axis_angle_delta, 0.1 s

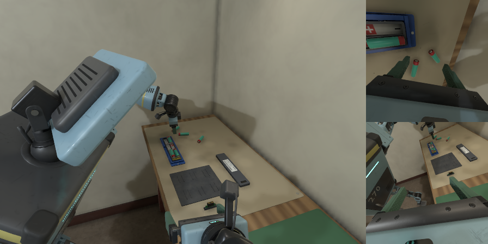R 465 -64 247, -29 82 -49, 96 27 -10, 110. L 358 700 69, 0 47 -88, -11 88 47, 84. Base. Camera 455 -368 623, -4 90 -44, 100 3 -2

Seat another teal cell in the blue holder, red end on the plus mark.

right position: 0.0 0.0 0.0
left position: 0.3 0.9 0.0; rotation: 0.07 -0.30 0.95 18.9
base: 0.0 0.0 0.0
